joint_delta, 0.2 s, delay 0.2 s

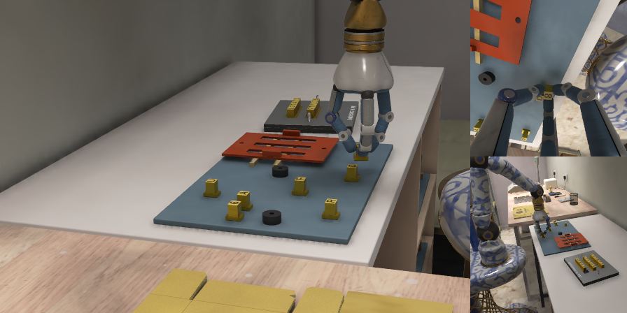R joints -5 0 13 132 0 48 -151, 348 95 57, 1 0 -100, -98 18 -1, 14, tips 0 -15 145, 13 8 145, -12 7 145. Torso joints 462. Base. Camera 165 1185 395, 32 -90 -31, -94 -33 -3

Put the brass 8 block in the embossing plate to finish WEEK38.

R546481456469508551626487t500505497i492495496m507496496 B500500500
